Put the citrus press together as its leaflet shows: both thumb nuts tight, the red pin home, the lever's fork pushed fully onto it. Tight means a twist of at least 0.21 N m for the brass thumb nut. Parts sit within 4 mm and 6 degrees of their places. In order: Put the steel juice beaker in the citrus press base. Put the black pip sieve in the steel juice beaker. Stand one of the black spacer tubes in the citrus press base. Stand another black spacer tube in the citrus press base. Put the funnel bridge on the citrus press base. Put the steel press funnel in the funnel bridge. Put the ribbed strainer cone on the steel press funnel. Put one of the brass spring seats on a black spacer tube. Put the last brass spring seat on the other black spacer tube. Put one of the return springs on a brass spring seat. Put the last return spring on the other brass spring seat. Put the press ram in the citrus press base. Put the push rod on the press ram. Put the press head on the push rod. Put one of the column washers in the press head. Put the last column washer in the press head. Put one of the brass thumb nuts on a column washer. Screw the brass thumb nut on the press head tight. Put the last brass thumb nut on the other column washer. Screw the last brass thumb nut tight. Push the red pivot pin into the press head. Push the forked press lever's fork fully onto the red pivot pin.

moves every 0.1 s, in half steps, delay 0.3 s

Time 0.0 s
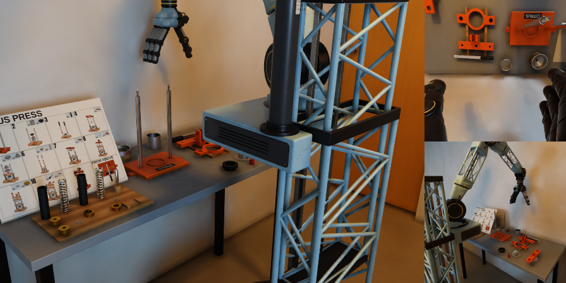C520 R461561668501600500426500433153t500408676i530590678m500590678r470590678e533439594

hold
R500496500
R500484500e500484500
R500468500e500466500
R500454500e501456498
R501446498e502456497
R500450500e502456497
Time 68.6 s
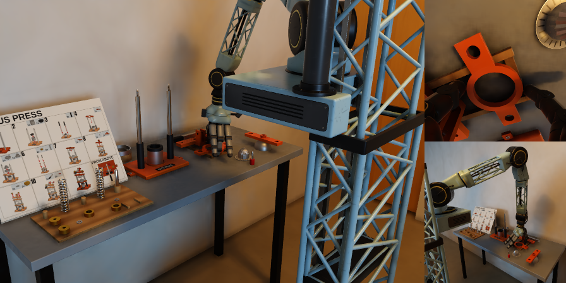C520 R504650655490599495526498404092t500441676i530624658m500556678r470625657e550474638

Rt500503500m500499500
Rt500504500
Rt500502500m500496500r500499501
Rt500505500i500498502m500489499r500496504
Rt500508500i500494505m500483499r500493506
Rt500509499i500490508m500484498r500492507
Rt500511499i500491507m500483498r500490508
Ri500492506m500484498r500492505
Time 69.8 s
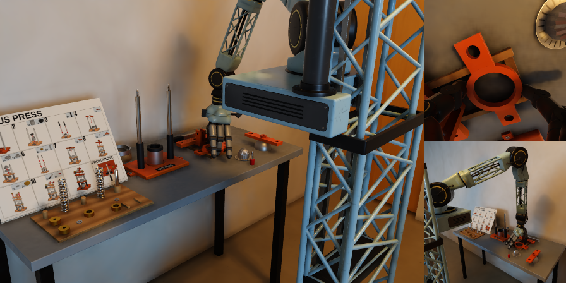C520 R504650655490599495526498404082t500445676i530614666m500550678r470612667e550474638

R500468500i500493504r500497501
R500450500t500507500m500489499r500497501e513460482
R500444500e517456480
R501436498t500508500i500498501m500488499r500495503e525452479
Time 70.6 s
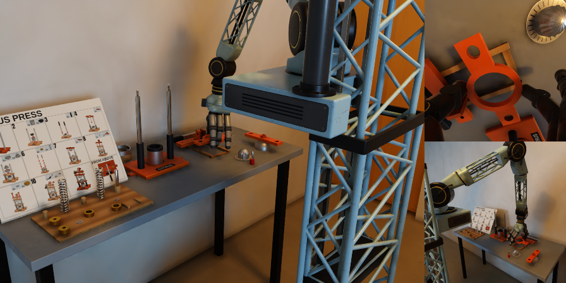C520 R504638655490599496526499404083t500445676i530599675m500550678r470601673e554464633

R502390501i500499500r500498501e547434452
R498390499e544436450
R495390496i500499500m500487499e538438448
R487392491t500510499i500498501m500484498r500499500e529442447
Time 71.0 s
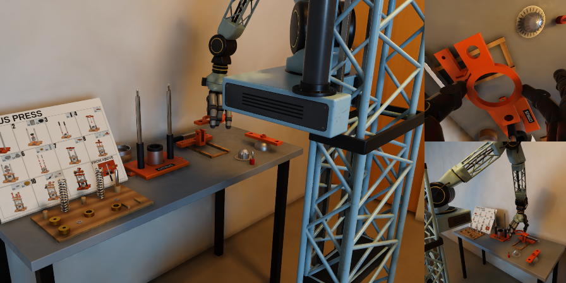C520 R504616655490599496526499404082t500445676i530598675m500550678r470596676e562448625

R477396484t500511499e517446446
R461404472497498500500m500484498e503452448
R445416463i500499500
R432432453500498500500
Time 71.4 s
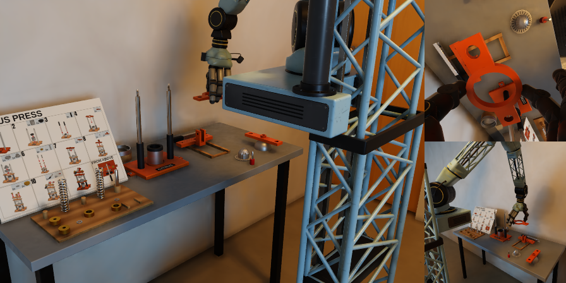C520 R503593654490599496526499404082t500445676i530597676m500550678r470595677e569434613

R422450444500498500500
R416470439497496500500
R413486437
R411494435
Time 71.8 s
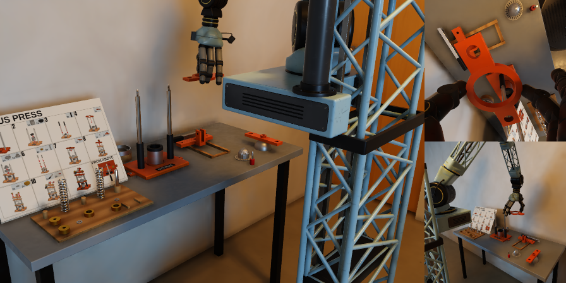C520 R492575647490599496527499404082t500445676i530594676m500550678r470594676e567424602

R409496434500498500500
R411498435500496500500
R413500437
R424506445
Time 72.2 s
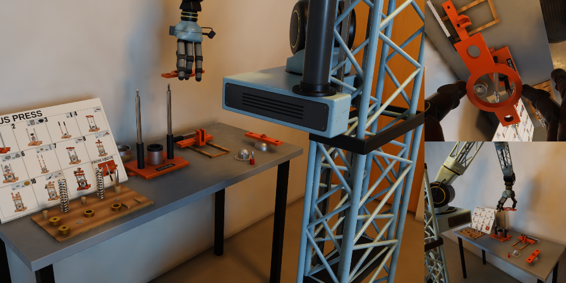C520 R474570633490599495529498404082t500445676i530595676m500550678r470594676e556422598

R446516458500498500500
R471518479
R490508493
R498500499500500503500
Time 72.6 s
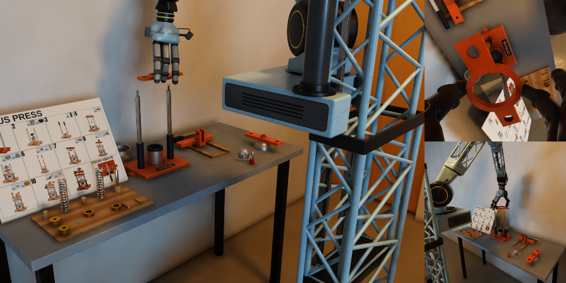C520 R455571620491599495530498405082t500445676i530595676m500550678r470594676e543424597

hold
hold
R503512500498498499500
R502522497498496496500
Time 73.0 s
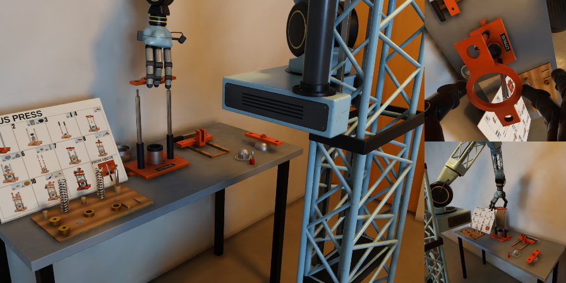C520 R451573617490599495531498405082t500445676i530595676m500550678r470594676e539425597

R502526497498498496500
R501524498
R503522500
R500520500
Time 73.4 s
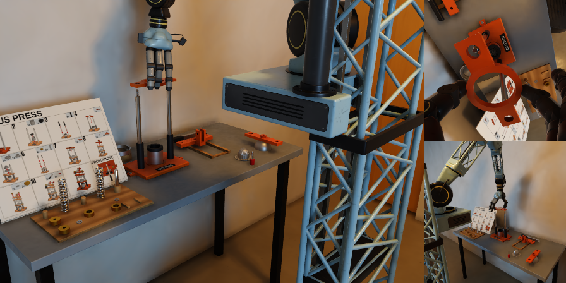C520 R452576617491599494532497405082t500445676i530595676m500550678r470594676e538427599

R499512502
R500502500
hold
hold
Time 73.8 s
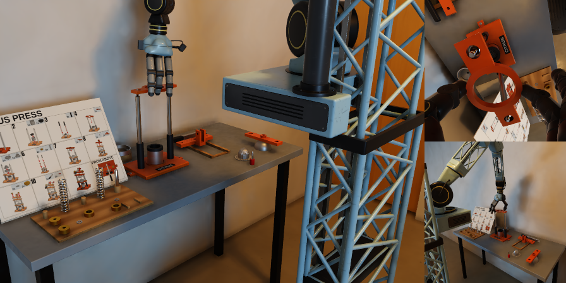C520 R452581617492599493532496405082t500445676i530595676m500550678r470594676e536429601

R497502500
R496506502
R497510500
R500512500
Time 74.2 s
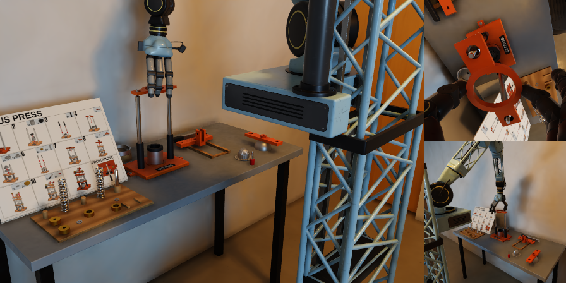C520 R452582617492599494532496405082t500445676i530595676m500550678r470594676e536430601

hold
hold
hold
hold
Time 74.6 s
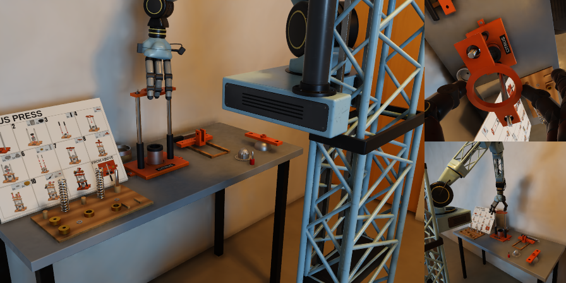C520 R451584617492599494532496405082t500445676i530595676m500550678r470594676e534431602

R500528500502500494500
R498558499504500491500
R497574500504502488500
R498574499505500489500
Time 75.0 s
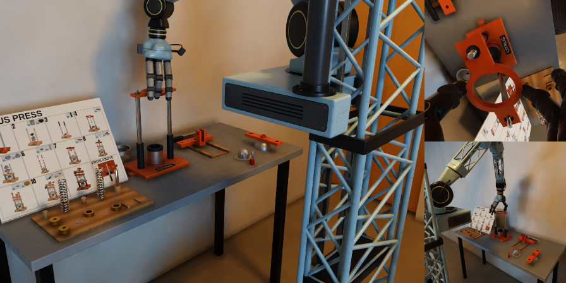C520 R451584617492599494532496405082t500445676i530595676m500550678r470594676e534431602

R500574500505500494500
R500578500
R500578500
R500574500
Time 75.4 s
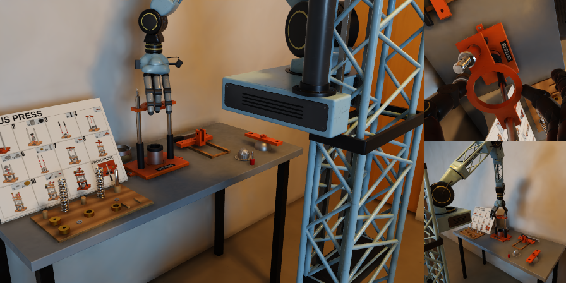C520 R451598617500600496532496405082t500445676i530595676m500550678r470594676e523439605

R501566498
R502554501
R500538500
R500526500
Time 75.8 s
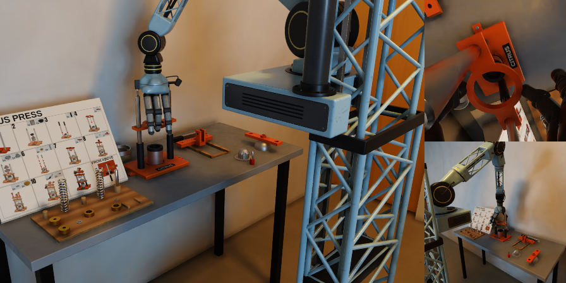C520 R451615617501600497532496405082t500445676i530595676m500550678r470594676e513449609

R500512500
hold
hold
hold
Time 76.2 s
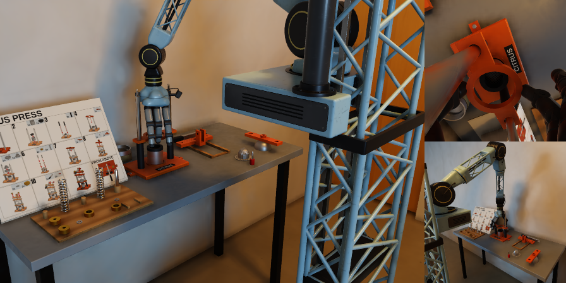C520 R451625617501600497532497405082t500445676i530595676m500550678r470594676e508455611

hold
Rt500505500m500492500
Rt500499500m500499500
Rm500501500
Rt500499500
hold
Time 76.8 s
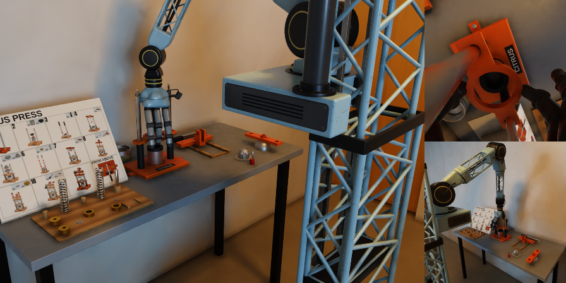C520 R451625617501600497532497405082t500445676i530595676m500550678r470594676e508455611

hold
hold
hold
hold
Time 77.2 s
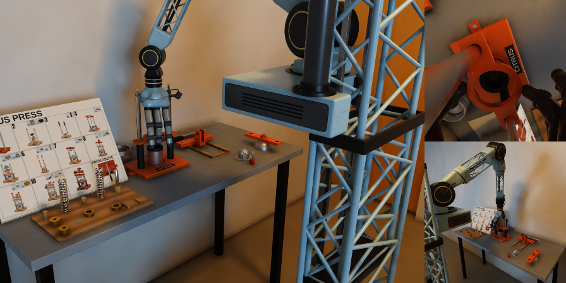C520 R451625617501600497532497405086t500443676i530595676m500552678r470594676e508455610

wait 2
R500470500t500488500i500530481r500530481
R500438500t500491500m500500499
R501416498t500489500i500523484m500502500
R499414502498496499500t500498500i500503497m500496500r500503497
R486420519498476499500t500494499i500503497m500507500r500503497
R474432543498458499500t500499499r500502498
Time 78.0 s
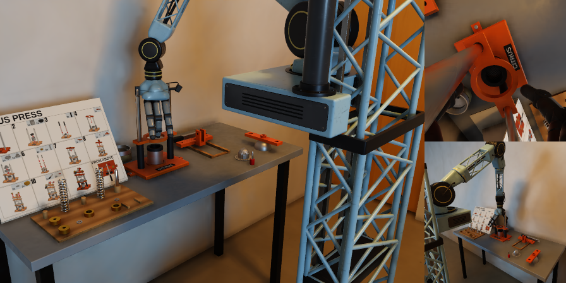C520 R451616617501600497532497405093t500436676i530620661m500552678r470620661e511451609

R462450569500466500500t500503499m500507500
R457470590t500508500
R457490600502512501500t500508500
R461510598502534501500
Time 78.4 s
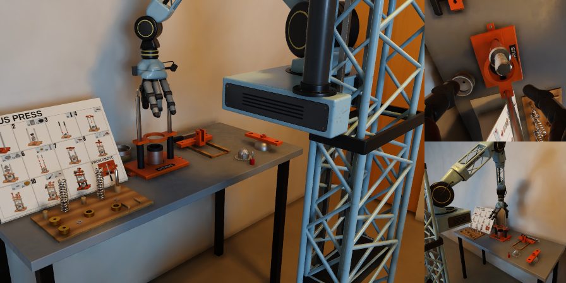C520 R447600623502600497550497413103t500431676i530624657m500557678r470624658e521444609

R466538581502556501500
R473562562502570501500
R473580537502574501500
R471588516503568500500
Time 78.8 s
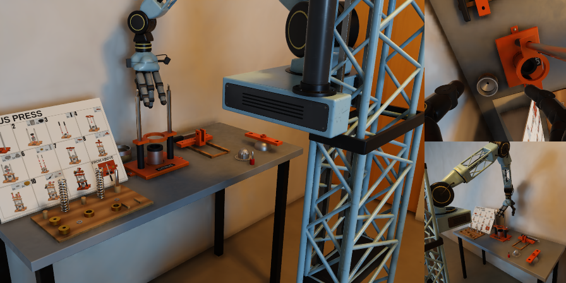C520 R439599644501600497537497407097t500439676i530625657m500558678r470624657e521452615

R458588489503544500500
R445582467
R437568447502490501500
R434556437502472501500
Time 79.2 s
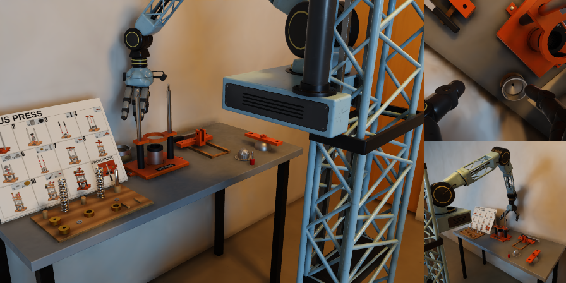C520 R433616650501600497487497401096t500439676i530625657m500558678r470624657e509464618

R442542441502468501500
R456532456502474501500
R478516476500486503500
R491506491
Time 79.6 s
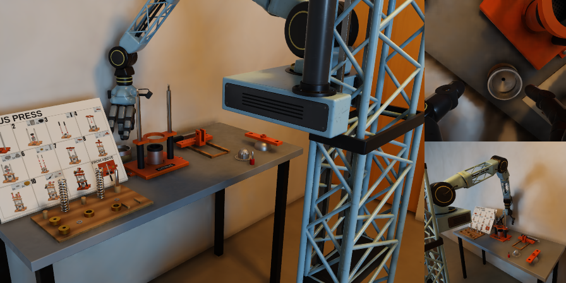C520 R419630639501600498496498400096t500439676i530625657m500558678r470624657e496476615

hold
R501500498500500500500
R500504500
R502526501
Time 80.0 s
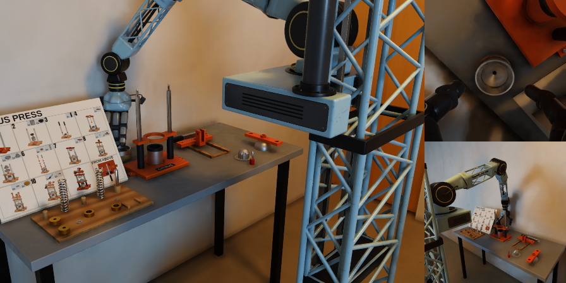C520 R415633635500600498505498400096t500439676i530625657m500558678r470624657e492480613

R502550501
R500556500
R500544500
R500524500
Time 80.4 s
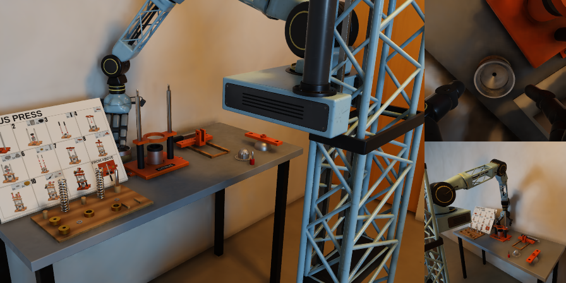C520 R415637635500600498506498400096t500439676i530625657m500558678r470624657e491482614

hold
hold
hold
hold
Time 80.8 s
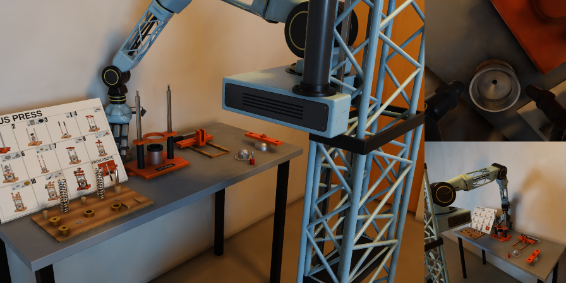C520 R415645635500600498505498400096t500439676i530625657m500558678r470624657e489489615

Rt500499500m500498500
Rt500503500m500495500
Rt500506500m500491500
Rt500510500m500495500
Rt500510500m500495500
Rt500502500m500499500
Rt500500501i500498502m500492500r500499501
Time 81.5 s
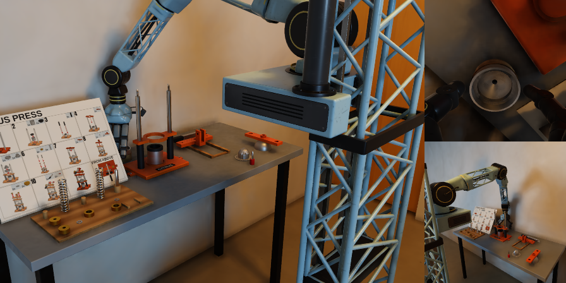C520 R415645635500600498506498400090t500441676i530625657m500554678r470624657e489489615

Rt500503500i500493506m500487499r500493506
Rt500506499m500484498
Rt500508499i500492506r500492506
Rt500509499i500492506m500488498r500492506
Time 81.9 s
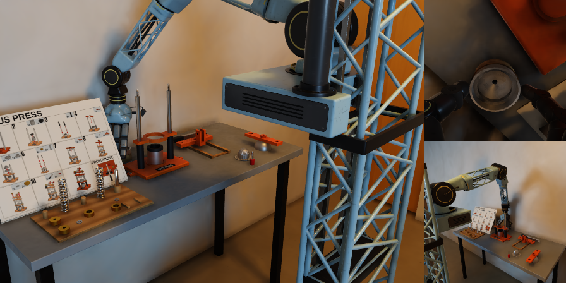C520 R415645635500600498506498400079t500447676i530625657m500549678r470624657e489489615

Ri500492506r500492506
Ri500492505m500488499r500492505
Rt500508500i500492505m500489499r500492505
Ri500492505r500492505
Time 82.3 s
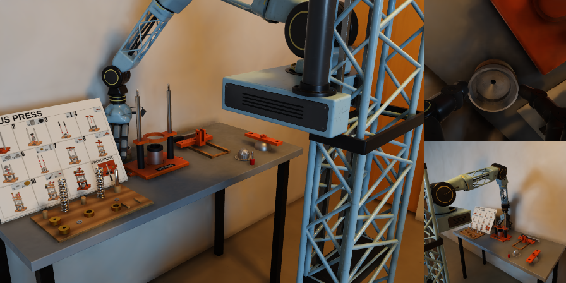C520 R415645635500600498506498400075t500447676i530616664m500545678r470615664e489489615

R500496500t500507500i500492505m500489499r500492505
R500474500i500492505r500492504
R503452502i500493503
R516438512500506500500
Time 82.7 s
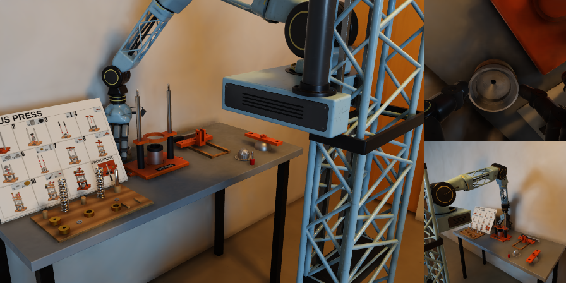C520 R415645635500600498506498400074t500447676i530606671m500545678r470606671e489489615

R531438525500514500500r500496502
R546436543500522500500i500498501
R556432548498522499500
R559426548498512499500
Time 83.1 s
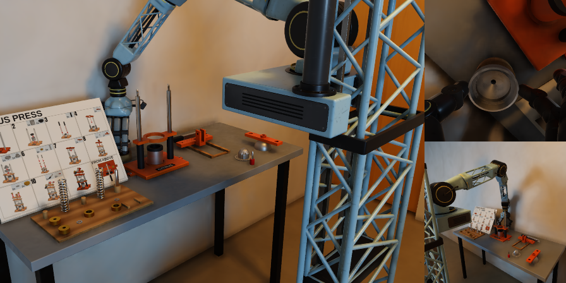C520 R416637636500600498504498400075t500447676i530597675m500545678r470598675e491482614

R555422540500498500500
R546416526500472500500
R537414507498448499500
R535424483500434497500
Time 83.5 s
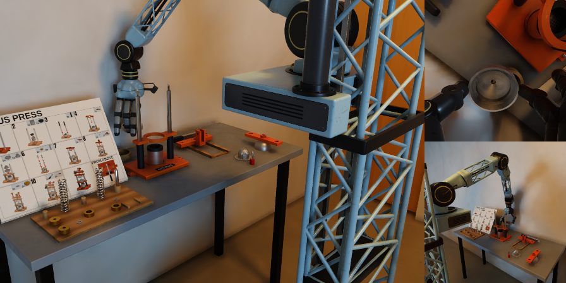C520 R427622645500600498491498400075t500447676i530595676m500545678r470595677e502469616

R532440459500432497500
R535466431498446499500
R539492412498464499500
R540508403498480499500
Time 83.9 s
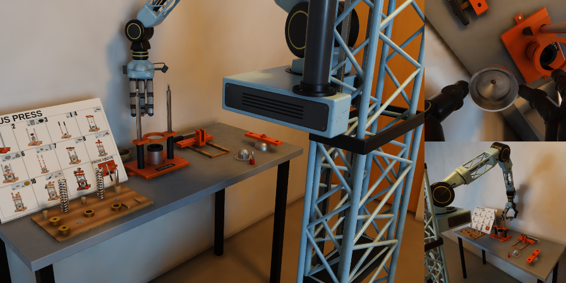C520 R436605647500600499523499403075t500447676i530595676m500545678r470594677e516457617

R541516406
R541530423498510499500
R536542444500520500500
R522552469500516500500
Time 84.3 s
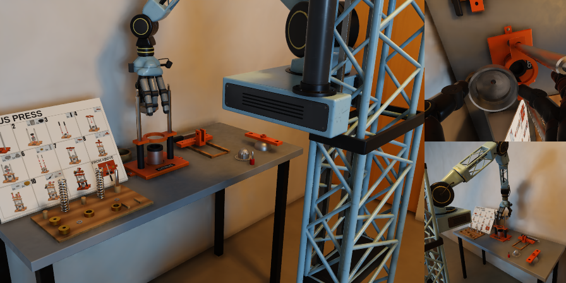C520 R444601630501600499551498414075t500447676i530595676m500545678r470594677e521447612

R508550489
R500532500
R499512502
hold
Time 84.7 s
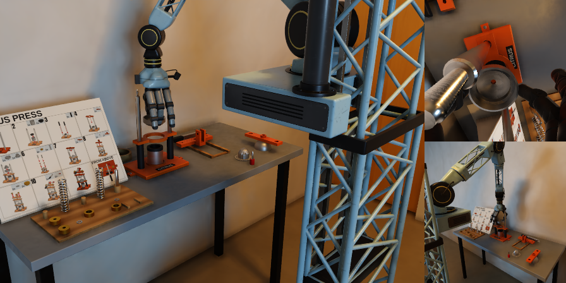C520 R451610617501600499543499410075t500447676i530595676m500545678r470594677e517445608

hold
R502516497
R503530492
R500530493
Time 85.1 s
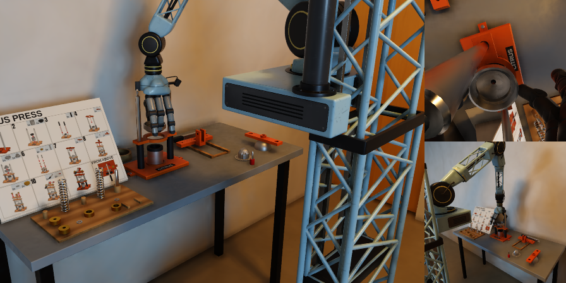C520 R451614617501600499543498410075t500447676i530595676m500545678r470594677e514448609

R500520497
R500514500
R502512501
R500508500
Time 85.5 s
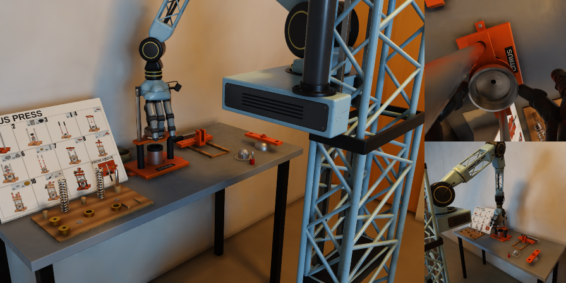C520 R451619616501600498543498410075t500447676i530595676m500545678r470594677e512451609

hold
hold
hold
Rt500504500m500495500
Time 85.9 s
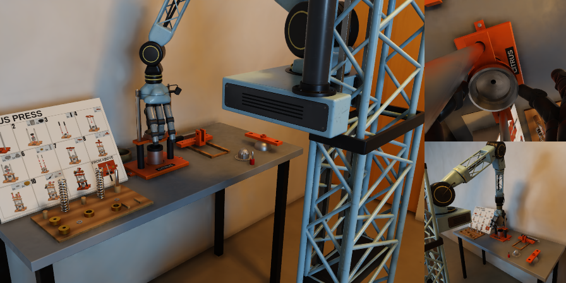C520 R451621616501600498543498410075t500447676i530595676m500545678r470594677e510453610

Rt500501500m500499500
Rt500499500m500501500
hold
Rm500500499
Rt500499500m500501500
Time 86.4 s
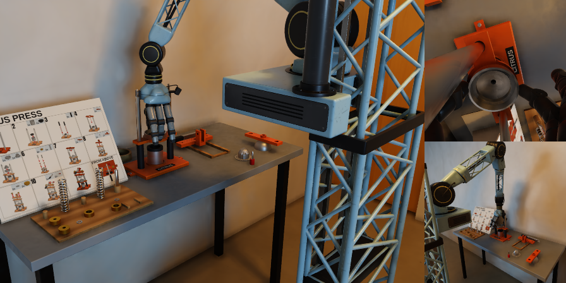C520 R451621616501600499543498410076t500448676i530595676m500546679r470594677e510453610

Rt500496500i500502499m500505500r500502499
Rt500491499i500515492m500511500r500516491
Rt500492500i500517491r500517491
Rt500496500i500519488m500506500r500517490
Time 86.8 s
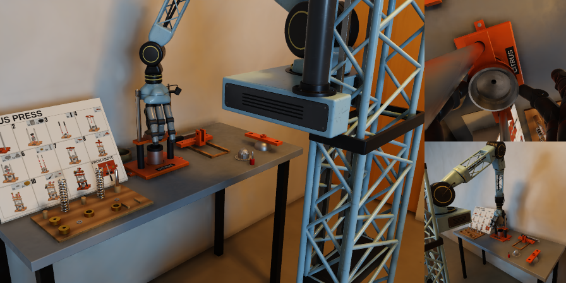C520 R451621616501600499543498410078t500446676i530595676m500547678r470594677e510453610

Rt500501500i500515489r500516489
Ri500512490r500512490
Rt500502500i500509493r500509492
Rr500504496
